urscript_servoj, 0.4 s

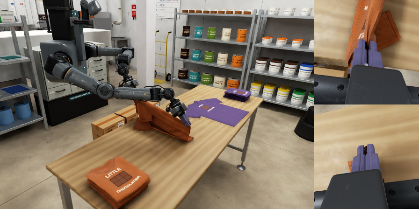R joints 61 10 -21 35 5 -60 39, 830 -362 139, 57 -35 -74, -56 -83 -5, 4. L joints 88 13 -90 105 -70 -34 141, 502 -85 183, 52 -32 -79, -56 -83 -4, 7. Torso joints 408. Base. Camera 691 -1452 730, -4 92 -40, 100 5 2
servoj([1.0731, 0.1708, -0.3601, 0.6085, 0.0959, -1.0453, 0.6747]) # right
rq_move(244) # right
servoj([1.5413, 0.2298, -1.5641, 1.8392, -1.2141, -0.5859, 2.4523]) # left
rq_move(237) # left
set_torso([0.408])
set_base([0.000, 0.000, 0.0000])

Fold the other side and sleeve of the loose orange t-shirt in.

servoj([0.9924, 0.2058, -0.2742, 0.6937, 0.0599, -1.0280, 0.6720]) # right
rq_move(253) # right
servoj([1.5117, 0.1203, -1.6094, 1.7798, -1.2397, -0.6351, 2.5037]) # left
rq_move(234) # left
set_torso([0.410])
